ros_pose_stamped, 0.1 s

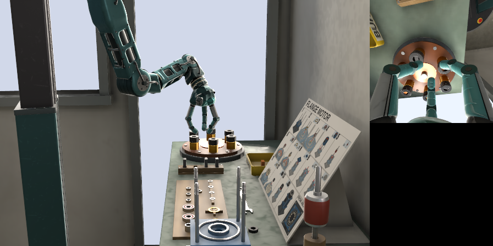R 437 156 111, 0 -1 -100, -60 80 -1, 42, tips 0 -29 151, 25 15 152, -25 15 152. Camera -9 -1375 505, 23 95 -23, 97 -24 -2
pose: {position: {x: 0.4370, y: 0.1558, z: 0.1112}, orientation: {x: -0.314, y: 0.949, z: -0.004, w: 0.001}}
gripper: {position: 0.0415}
thumb: {thumb_x: 0.0000, thumb_y: -0.0288, thumb_z: 0.1514}
index: {index_x: 0.0253, index_y: 0.0146, index_z: 0.1515}
middle: {middle_x: -0.0252, middle_y: 0.0146, middle_z: 0.1520}

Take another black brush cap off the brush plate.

pose: {position: {x: 0.4143, y: 0.1779, z: 0.1009}, orientation: {x: -0.377, y: 0.926, z: 0.001, w: -0.001}}
gripper: {position: 0.0452}
thumb: {thumb_x: 0.0000, thumb_y: -0.0308, thumb_z: 0.1520}
index: {index_x: 0.0261, index_y: 0.0148, index_z: 0.1517}
middle: {middle_x: -0.0260, middle_y: 0.0150, middle_z: 0.1523}
